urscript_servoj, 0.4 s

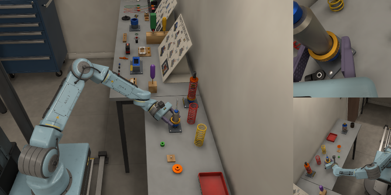R joints -76 65 -52 98 -56 41 -63, 589 257 52, 72 -60 -34, -64 -77 0, 55. Torso joints 488. Camera 461 -516 918, 1 74 -67, 100 -2 -1
servoj([-1.3282, 1.1324, -0.9128, 1.7092, -0.9729, 0.7184, -1.1057])
rq_move(61)
set_torso([0.488])

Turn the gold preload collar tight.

servoj([-1.2900, 1.1396, -0.9293, 1.7206, -0.9910, 0.6577, -1.0705])
